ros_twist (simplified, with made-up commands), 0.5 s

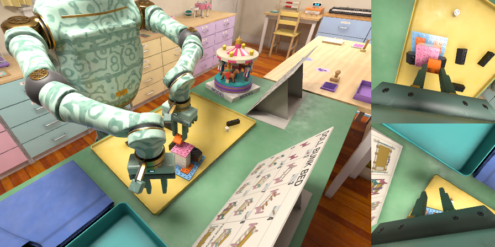R 648 -209 115, -1 1 -100, -71 -70 0, 31. L 546 -15 128, -2 0 -100, -98 -17 3, 31. Base. Camera 934 -383 598, -55 56 -62, 72 69 -1

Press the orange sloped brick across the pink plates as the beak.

right_twist: {linear: {x: -0.001, y: -0.001, z: 0.000}, angular: {x: 0.01, y: 0.00, z: 0.00}}
right_gripper: {position: 0.031}
left_twist: {linear: {x: 0.051, y: -0.064, z: -0.013}, angular: {x: 0.01, y: 0.00, z: 0.07}}
left_gripper: {position: 0.000}
cmd_vel: {linear: {x: 0.000, y: 0.000}, angular: {z: 0.000}}
